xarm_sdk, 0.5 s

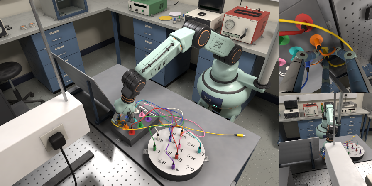R 658 -157 64, 18 -28 -94, 54 -78 33, 18, tips 0 -15 147, 15 9 146, -15 10 147. Base. Camera 1043 398 766, -53 -57 -63, -70 71 -4
arm.set_servo_cartesian([657.7, -156.6, 64.4, 160.7, 0.3, 34.6])
arm.set_gripper_position(105)
arm.move_thumb(0.0, -15.2, 146.7)
arm.move_index(15.2, 8.9, 145.9)
arm.move_middle(-14.6, 9.6, 146.8)
base.move(0.0, 0.0, 0.0)

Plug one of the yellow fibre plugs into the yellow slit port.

arm.set_servo_cartesian([653.0, -152.0, 97.5, 161.4, 0.3, 34.6])
arm.set_gripper_position(150)
arm.move_thumb(0.0, -26.8, 143.5)
arm.move_index(15.7, 9.4, 146.2)
arm.move_middle(-14.5, 9.7, 146.8)
base.move(0.2, -0.1, 0.0)
